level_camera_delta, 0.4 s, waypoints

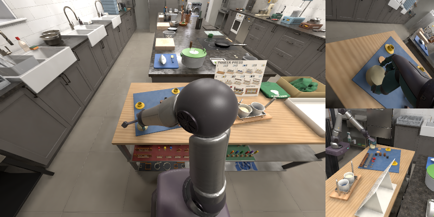R -135 609 405, 0 100 0, -38 0 92, 42, tips 15 7 124, 15 85 125, 6 44 67, -10 41 60, -22 40 54. Base. Head 0 48. Camera 1510, 0 74 67, 100 0 0

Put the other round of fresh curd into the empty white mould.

R591453515499500499485t500505500i501495500m500500500r500500500l500500500 B500500500
